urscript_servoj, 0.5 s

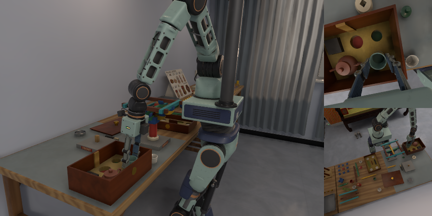R joints -89 44 -22 118 23 19 50, 211 397 855, 14 0 -99, 3 -100 0, 53. Torso joints 428. Base. Camera -245 1054 1273, 43 -87 -25, -89 -45 3
servoj([-1.5487, 0.7733, -0.3768, 2.0530, 0.3984, 0.3307, 0.8699])
rq_move(157)
set_torso([0.428])
set_base([0.000, 0.000, 0.0000])

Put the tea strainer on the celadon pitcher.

servoj([-1.5554, 0.7604, -0.3871, 2.0518, 0.3914, 0.3547, 0.8732])
rq_move(130)
